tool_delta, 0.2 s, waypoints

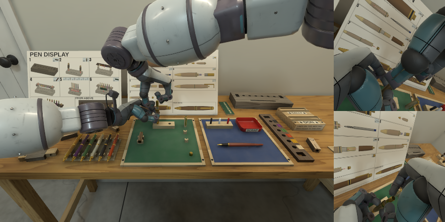R -35 312 536, 1 100 -1, 84 0 54, 8, tips 24 38 133, 26 78 136, 9 54 93. L -31 364 541, 91 40 8, 12 -9 -99, 0, tips 24 -43 133, 27 -71 136, 9 -56 79. Base. Head 0 32. Camera 420, 0 53 84, 100 0 0

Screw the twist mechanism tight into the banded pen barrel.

R500500500500500425500t500499500i501501500m500500500 L499502499500500499499t505483492i505520486m500500501 B500499500 E499503
